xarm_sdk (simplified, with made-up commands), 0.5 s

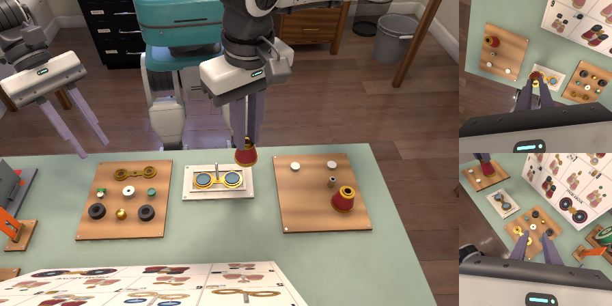R 464 -209 117, 49 38 -79, 62 -79 0, 35. L 520 83 155, 0 0 -100, 40 -91 0, 18. Base. Camera 890 24 559, -64 5 -76, 11 99 -3
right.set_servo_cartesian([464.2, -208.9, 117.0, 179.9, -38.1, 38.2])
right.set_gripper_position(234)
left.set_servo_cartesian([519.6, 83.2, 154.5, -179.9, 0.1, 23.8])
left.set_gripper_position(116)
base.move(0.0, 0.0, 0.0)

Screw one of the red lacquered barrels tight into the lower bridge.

right.set_servo_cartesian([464.2, -209.0, 117.0, 179.9, -38.1, 38.2])
left.set_servo_cartesian([500.6, 6.4, 147.3, -179.9, -0.2, 59.0])
left.set_gripper_position(0)
